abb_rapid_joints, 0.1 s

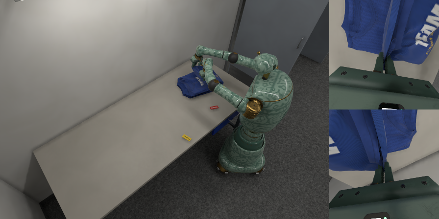R joints 95 9 -68 29 94 -97 -101, 730 -201 969, 27 1 -96, 51 85 16, 5. L joints 106 -6 -99 57 128 -94 57, 558 -81 967, 6 -9 -99, -55 -83 4, 7. Torso joints 287. Base. Camera 65 1343 2342, 35 -53 -77, -85 -53 -3
T_ROB_R: MoveAbsJ [94.6,9.0,-67.7,28.6,94.1,-96.7,-101.0], vmax, fine, tool0;
T_ROB_R: g_MoveTo 5.3;
T_ROB_L: MoveAbsJ [105.6,-6.3,-99.5,56.8,128.2,-94.0,57.3], vmax, fine, tool0;
T_ROB_L: g_MoveTo 6.9;
Set_torso [287.4];
Set_base [0.0,0.0,0.0];

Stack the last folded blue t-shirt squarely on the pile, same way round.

T_ROB_R: MoveAbsJ [93.7,7.1,-67.9,25.9,91.8,-91.5,-103.5], vmax, fine, tool0;
T_ROB_R: g_MoveTo 0.0;
T_ROB_L: MoveAbsJ [104.1,-5.5,-99.8,55.8,126.9,-93.8,55.1], vmax, fine, tool0;
T_ROB_L: g_MoveTo 5.1;
